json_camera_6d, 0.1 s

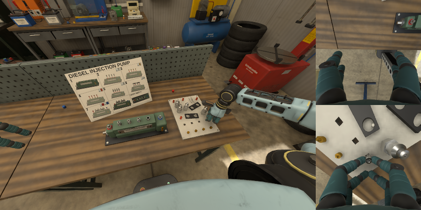R 321 85 638, 0 62 78, 42 -71 56, 9, tips 19 -12 130, 19 13 131, -19 6 128, -19 -6 128. L -445 105 284, 0 62 78, 98 -17 14, 112, tips 19 66 131, 19 -66 131, -19 -66 131, -19 66 131. Base. Head -13 52. Camera 594, 0 -62 -78
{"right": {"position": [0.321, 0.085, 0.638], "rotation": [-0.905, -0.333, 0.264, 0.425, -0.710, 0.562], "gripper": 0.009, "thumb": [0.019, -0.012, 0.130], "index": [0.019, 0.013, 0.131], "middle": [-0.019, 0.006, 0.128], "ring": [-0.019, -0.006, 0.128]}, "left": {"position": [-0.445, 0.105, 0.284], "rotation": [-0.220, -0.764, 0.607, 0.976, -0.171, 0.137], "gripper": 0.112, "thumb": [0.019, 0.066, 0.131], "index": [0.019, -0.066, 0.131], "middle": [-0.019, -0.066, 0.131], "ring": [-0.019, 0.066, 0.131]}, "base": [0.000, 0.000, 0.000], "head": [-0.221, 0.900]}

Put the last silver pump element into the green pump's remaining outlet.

{"right": {"position": [0.321, 0.081, 0.633], "rotation": [-0.905, -0.333, 0.263, 0.425, -0.710, 0.562], "gripper": 0.000, "thumb": [0.019, -0.003, 0.127], "index": [0.019, -0.002, 0.125], "middle": [-0.019, 0.000, 0.125], "ring": [-0.019, 0.000, 0.125]}, "left": {"position": [-0.445, 0.105, 0.284], "rotation": [-0.220, -0.763, 0.607, 0.976, -0.171, 0.138], "gripper": 0.112, "thumb": [0.019, 0.066, 0.131], "index": [0.019, -0.066, 0.131], "middle": [-0.019, -0.066, 0.131], "ring": [-0.019, 0.066, 0.131]}, "base": [0.000, 0.000, 0.000], "head": [-0.221, 0.900]}
